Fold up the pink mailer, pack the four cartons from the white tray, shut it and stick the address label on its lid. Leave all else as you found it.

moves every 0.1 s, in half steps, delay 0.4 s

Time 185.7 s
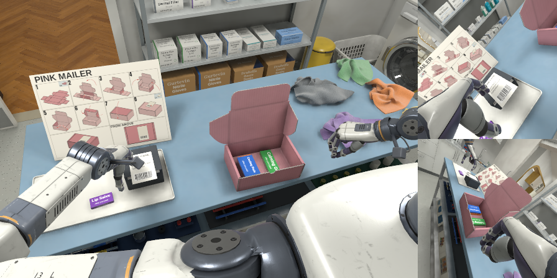C547 R599671396484598507411483541000t515541624i524550625m506550625r490541560l478540555e691613334 L437675376500600500502500400075t515498625i524409626m507409625r490460566l478461560e421603275

L472526494500484500500
L485514497498492501500
L494506499500496503500
L497502500
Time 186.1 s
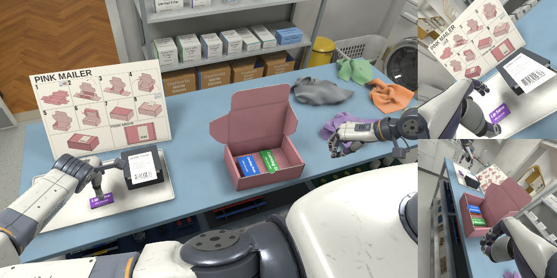C547 R599671396484599507411483541000t515541624i524550625m506550625r490541560l478540555e691613334 L420682372500600500532500405075t515498625i524409626m507409625r490460566l478461560e421602272

hold
L499500498500500500500
hold
L500502500
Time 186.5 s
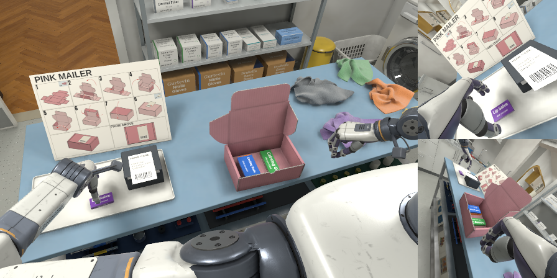C547 R599671396484599507411483541000t515541624i524550625m506550625r490541560l478540555e691613334 L417685371500600500538500407075t515498625i524409626m507409625r490460566l478461560e421603273

hold
hold
L501530504t500495500i500504500m500506500
L502560506t500499500i500499500m500501500
L504570505t500493500i499502500m500503499r500500499l501500499
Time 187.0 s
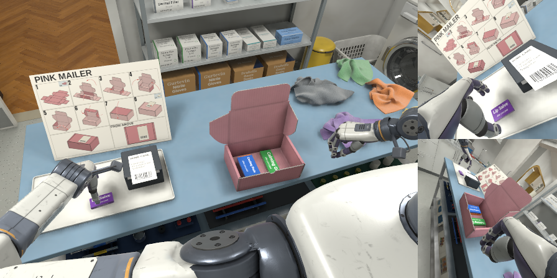C547 R599671396484599507411483541000t515541624i524550625m506550625r490541560l478540555e691613334 L417685371500600500538500408075t515498625i524409626m507409625r490460566l478461560e421603273

L501558504t500496500i500505500m500505500r500500501l501500500
L501548502t500496500i500509500r500500501e504518518
L500540500t499496500i500503500m500505501
L500522500i500503500m500503500
